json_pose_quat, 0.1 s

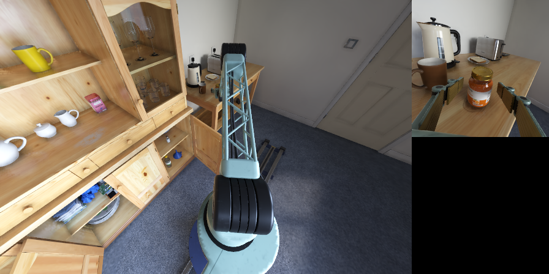R 749 -990 841, 62 -71 -34, -75 -66 0, 106. Camera 28 148 1584, 41 -53 -74, -79 -61 0
{"arm": {"position": [0.749, -0.990, 0.841], "rotation": [0.238, 0.745, -0.339, 0.523], "gripper": 0.106}}

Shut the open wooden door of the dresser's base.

{"arm": {"position": [0.747, -0.988, 0.842], "rotation": [0.239, 0.747, -0.339, 0.520]}}
